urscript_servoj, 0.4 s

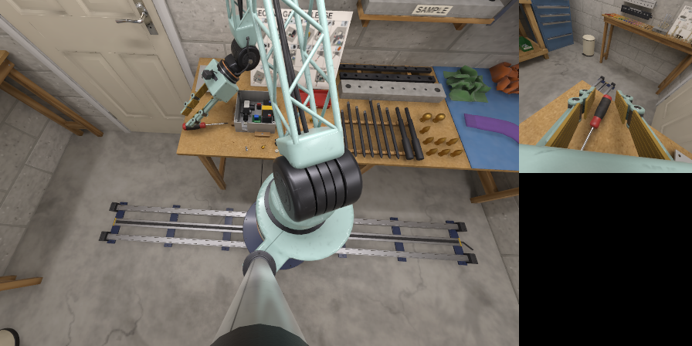R joints 27 49 136 87 54 -10, 594 16 902, 28 76 -59, 95 -31 5, 52. Torso joints 154. Base. Head -45 69. Camera 20 170 1557, 26 -26 -93, -71 -71 0
servoj([0.4737, 0.8571, 2.3681, 1.5140, 0.9374, -0.1669])
rq_move(180)
set_torso([0.154])
set_base([0.000, 0.000, 0.0000])
set_head([-0.7868, 1.1989])

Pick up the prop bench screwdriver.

servoj([0.4469, 0.9593, 2.0834, 1.0181, 1.1625, -0.0759])
set_base([0.000, 0.000, -0.0001])
